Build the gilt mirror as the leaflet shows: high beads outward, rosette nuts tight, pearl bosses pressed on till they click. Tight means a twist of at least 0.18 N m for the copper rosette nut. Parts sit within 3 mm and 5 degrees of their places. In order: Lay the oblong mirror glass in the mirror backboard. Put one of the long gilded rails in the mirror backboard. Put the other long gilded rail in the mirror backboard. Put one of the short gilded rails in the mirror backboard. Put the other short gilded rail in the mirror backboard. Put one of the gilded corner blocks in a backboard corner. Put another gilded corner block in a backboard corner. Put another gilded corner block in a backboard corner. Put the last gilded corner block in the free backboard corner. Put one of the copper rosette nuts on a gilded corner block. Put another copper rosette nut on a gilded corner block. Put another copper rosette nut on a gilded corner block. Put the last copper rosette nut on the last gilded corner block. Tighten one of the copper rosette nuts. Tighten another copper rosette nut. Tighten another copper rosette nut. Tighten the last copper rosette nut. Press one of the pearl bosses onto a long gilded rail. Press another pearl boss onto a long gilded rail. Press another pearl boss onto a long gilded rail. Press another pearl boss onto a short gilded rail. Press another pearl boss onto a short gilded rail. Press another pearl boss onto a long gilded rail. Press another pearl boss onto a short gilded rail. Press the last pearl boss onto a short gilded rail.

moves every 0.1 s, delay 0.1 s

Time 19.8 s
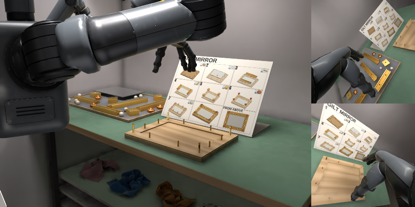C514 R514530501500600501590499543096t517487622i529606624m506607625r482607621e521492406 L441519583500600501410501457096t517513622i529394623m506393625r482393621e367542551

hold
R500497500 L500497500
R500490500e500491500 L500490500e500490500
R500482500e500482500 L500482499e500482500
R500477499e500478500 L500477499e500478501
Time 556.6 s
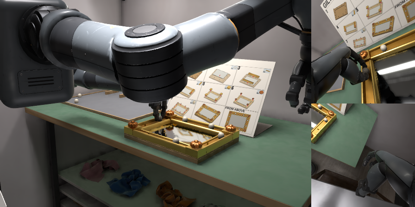C514 R573538399467591475572542555028t517516608i527577609m506544574r487540566e498510355 L504583538502600502458503409006t516470623i525440624m506455564r487458557e413546558

L500505499t505478493i498522491r500499500
L500506500i498521491
L500506500
L499506500t506480493i498520491
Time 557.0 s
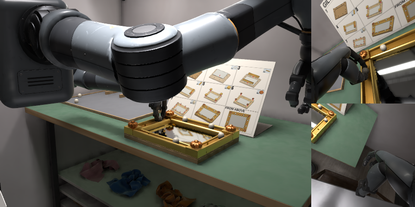C514 R573538399467591475572542555028t517516608i527577609m506544574r487540566e498510355 L504584538502600503458503409005t515469623i525441625m506455564r486457557e413546558

hold
Lt507481494i499519492
hold
hold
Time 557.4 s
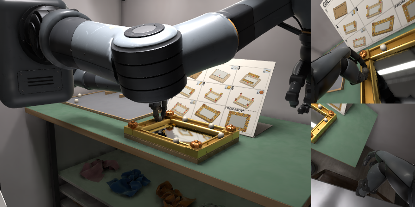C514 R573538399467591475572542555028t517516608i527577609m506544574r487540566e498510355 L504584538502600503458503409005t515469623i525441625m506455564r486457557e413546558

hold
L500503499t503491498i499510497
L500501499t499500500i500501500
Lt500501500i500499500
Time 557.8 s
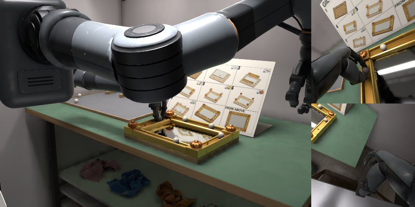C514 R573538399467591475572542555028t517516608i527577609m506544574r487540566e498510355 L504584538502600503458503409005t515469623i525440625m506455564r486457557e413546558

L500499500t500502500
L499489500t501502500i500499499
L499476502t501503500i500498500e503492505
L497469512499499500500t501505500i500494500m500501504r500502504e500488509
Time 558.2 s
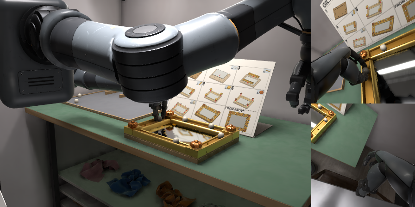C514 R573538399467591475572542555028t517516608i527577609m506544574r487540566e498510355 L504582538502600502458503409008t514471623i525438625m506455564r486457557e413546558

L495471524499497499500t501504500m500501507r500502506e492489511
L492482537498495498500m500501507r500502507e481490513
L490494548497494497500t501501501m500500506r500501505e473491514
L489499553497494496500m500500504r500501504e470491512
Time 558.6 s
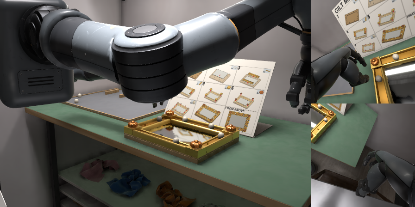C514 R573538399466591475572542555028t517516608i527577609m506544574r487540566e498510354 L502571548503600501462502408015t516476623i525432625m506456570r487459562e410541563

L488500553498493496500t501500500m500500503r500500502e471491510
L488500553498493496500
L489500553498493497500r500500501
L489500552498494497500
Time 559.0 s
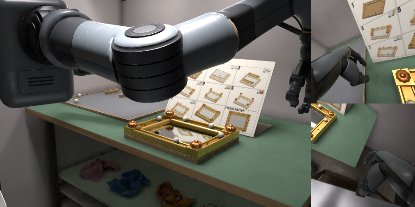C514 R573538399467591475572542555028t517516608i527577609m506544574r487540566e498510355 L497571571509600497471499404015t517476623i525432625m506457574r487460566e397537567

L489501552498494496500e482490505
L488501553499493496500e484489505
L488500552499493496500
L489501552499493496500
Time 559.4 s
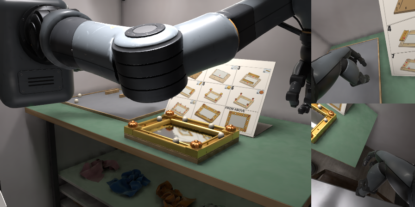C514 R573538399467591475572542555028t517516608i527577609m506544574r487540566e498510355 L492571595515599495481498402015t517476623i525432625m506457575r487460567e389533570

L489501552499493496500
L489501552499494496500
L489501552499494496500
L489500552499493495500e504493503
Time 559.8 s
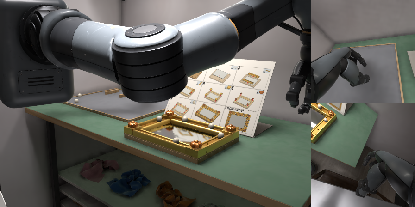C514 R573538399467591475572542555028t517516608i527577609m506544574r487540566e498510355 L488571618521598494490496401015t517476623i525432625m506457575r487460567e387531570

L489501551499493495500
L489501551499493496500
L489503551499493496500
L490509549500494496500
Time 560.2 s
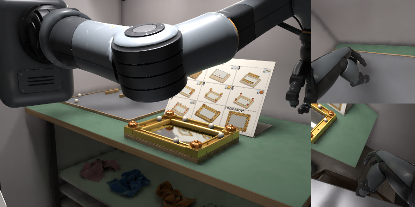C514 R573538399467591475572542555028t517516608i527577609m506544574r487540566e498510355 L482571644529596494501493400015t517476623i525432625m506457575r487460567e393529572

L492516543500495497500
L495521529500496498500
L498522514501497499500
L499514504
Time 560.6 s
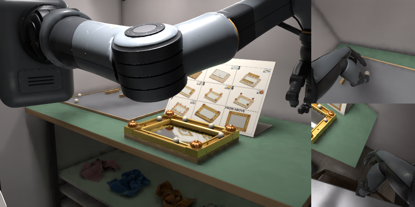C514 R573538399467591475572542555028t517516608i527577609m506544574r487540566e498510355 L479578660533594495508492401015t517476623i525432625m506457575r487460567e403529571

hold
hold
hold
hold
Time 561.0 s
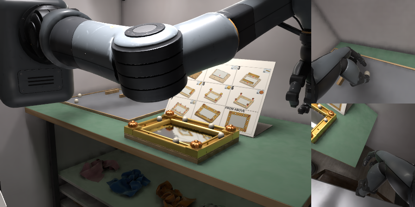C514 R573538399467591475572542555028t517516608i527577609m506544574r487540566e498510355 L479580661534594496509493401015t517476623i525432625m506457575r487460567e403530570

hold
L501500500
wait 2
L500501499
hold
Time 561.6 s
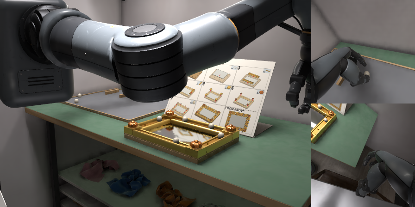C514 R573538399467591475572542555028t517516608i527577609m506544574r487540566e498510355 L479580661533594496509493401015t517476623i525432625m506457575r487460567e403530570

L500500500
L500502500
L499506500
L498510501
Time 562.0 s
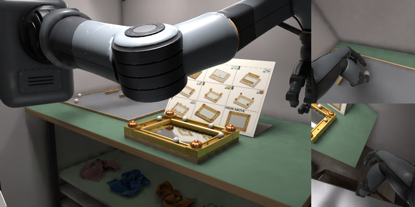C514 R573538399467591475572542555028t517516608i527577609m506544574r487540566e498510355 L479580661534594496509493401015t517476623i525432625m506457575r487460567e403530570

L499513501
L501513500
L500510499
L500507499
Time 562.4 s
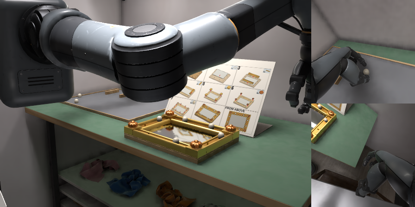C514 R573538399467591475572542555028t517516608i527577609m506544574r487540566e498510355 L479586661533594496509493401015t517476623i525432625m506457575r487460567e405531569

L500505500
L500503500
hold
hold
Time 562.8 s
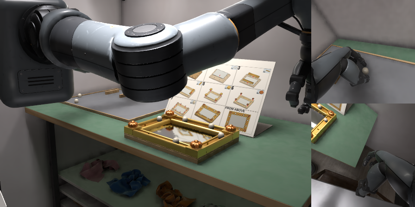C514 R573538399467591475572542555028t517516608i527577609m506544574r487540566e498510355 L479588661533594496509493401015t517476623i525432625m506457575r487460567e406532569

hold
hold
hold
L499499500
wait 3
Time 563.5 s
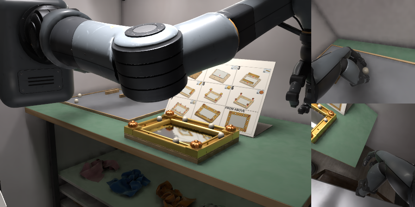C514 R573538399467591475572542555028t517516608i527577609m506544574r487540566e498510355 L478588661533594496509493401015t517476623i525432625m506457575r487460567e405532569

Lt500495500i499505500
Lt500490500
Li499506500
L500500500t500497500i499506500
Li500503499
